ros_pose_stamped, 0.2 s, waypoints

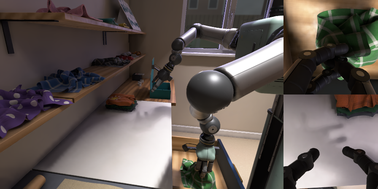R 552 -245 956, 53 1 -85, 2 -100 0, 37, tips 0 -28 145, 23 102 130, 0 27 147, -23 103 129. L 279 162 713, 0 -1 -100, 1 -100 1, 0, tips 0 -4 141, 23 16 138, 0 -17 151, -23 15 138. Base. Camera 445 797 1268, 16 -93 -32, -98 -18 2
right_pose: {position: {x: 0.5522, y: -0.2448, z: 0.9562}, orientation: {x: -0.961, y: -0.008, z: -0.277, w: 0.001}}
right_gripper: {position: 0.0374}
right_thumb: {thumb_x: 0.0000, thumb_y: -0.0282, thumb_z: 0.1450}
right_index: {index_x: 0.0230, index_y: 0.1022, index_z: 0.1296}
right_middle: {middle_x: 0.0000, middle_y: 0.0269, middle_z: 0.1468}
right_ring: {ring_x: -0.0230, ring_y: 0.1025, ring_z: 0.1293}
left_pose: {position: {x: 0.2789, y: 0.1619, z: 0.7127}, orientation: {x: 1.000, y: 0.005, z: 0.002, w: 0.003}}
left_gripper: {position: 0.0000}
left_thumb: {thumb_x: 0.0000, thumb_y: -0.0035, thumb_z: 0.1407}
left_index: {index_x: 0.0230, index_y: 0.0161, index_z: 0.1377}
left_middle: {middle_x: 0.0000, middle_y: -0.0169, middle_z: 0.1515}
left_ring: {ring_x: -0.0230, ring_y: 0.0152, ring_z: 0.1384}
base: {forward: 0.0000, left: 0.0000, turn_left: 0.000}

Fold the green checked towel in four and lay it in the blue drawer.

right_pose: {position: {x: 0.5523, y: -0.2450, z: 0.9563}, orientation: {x: -0.961, y: -0.008, z: -0.277, w: 0.001}}
right_thumb: {thumb_x: 0.0000, thumb_y: -0.0284, thumb_z: 0.1452}
right_index: {index_x: 0.0230, index_y: 0.1020, index_z: 0.1300}
right_middle: {middle_x: 0.0000, middle_y: 0.0268, middle_z: 0.1469}
right_ring: {ring_x: -0.0230, ring_y: 0.1020, ring_z: 0.1296}
left_pose: {position: {x: 0.2792, y: 0.1778, z: 0.6942}, orientation: {x: 1.000, y: 0.005, z: 0.006, w: -0.001}}
left_thumb: {thumb_x: 0.0000, thumb_y: -0.0218, thumb_z: 0.1263}
left_index: {index_x: 0.0230, index_y: 0.0169, index_z: 0.1379}
left_middle: {middle_x: 0.0000, middle_y: 0.0178, middle_z: 0.1356}
left_ring: {ring_x: -0.0230, ring_y: 0.0146, ring_z: 0.1377}
